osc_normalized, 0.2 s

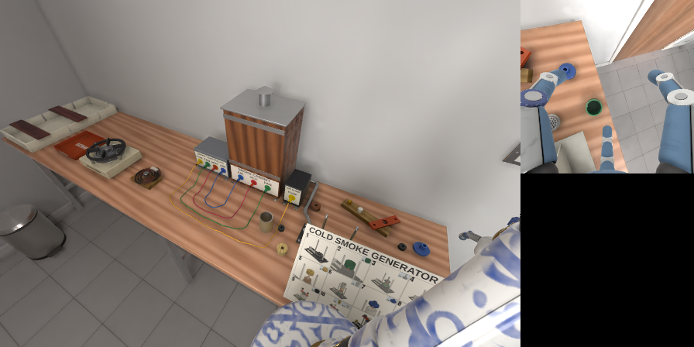R 347 -466 1002, 27 -44 -85, -92 -37 -11, 128, tips 0 -72 147, 63 36 147, -63 36 147. Base. Camera 23 156 1609, 73 4 -69, 6 -100 0

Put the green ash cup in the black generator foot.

[-0.050, 0.080, -0.214, 0.083, 0.144, 0.144, -0.59, 0.000, 0.023, 0.001, -0.035, -0.021, 0.001, 0.035, -0.021, 0.001, 0.000, 0.000, 0.000]
